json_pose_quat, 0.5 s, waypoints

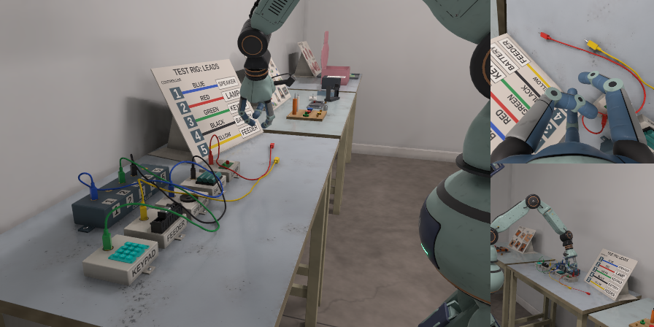R 485 -324 129, 7 -44 -90, 8 90 -43, 29, tips 0 28 102, 17 10 147, -17 10 147. Base. Camera 191 722 378, 29 -90 -33, -95 -31 0
{"arm": {"position": [0.485, -0.324, 0.129], "rotation": [0.041, 0.031, 0.973, -0.223], "gripper": 0.029, "thumb": [0.000, 0.028, 0.102], "index": [0.017, 0.010, 0.147], "middle": [-0.017, 0.010, 0.147]}, "base": [0.000, 0.000, 0.000]}

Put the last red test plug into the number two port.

{"arm": {"position": [0.483, -0.470, 0.044], "rotation": [0.025, -0.054, 0.928, -0.368]}}
